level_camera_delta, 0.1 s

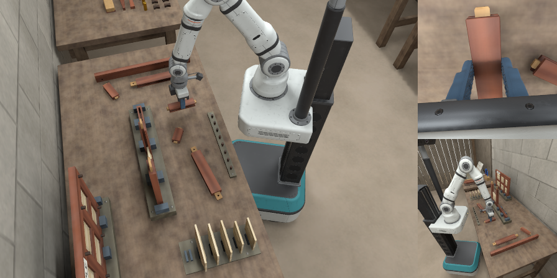R -128 1251 1059, 0 100 0, 32 0 -95, 35. Base. Camera 1334, 0 82 57, 100 0 0

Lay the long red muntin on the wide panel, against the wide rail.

R500497495500498502491 B500500500
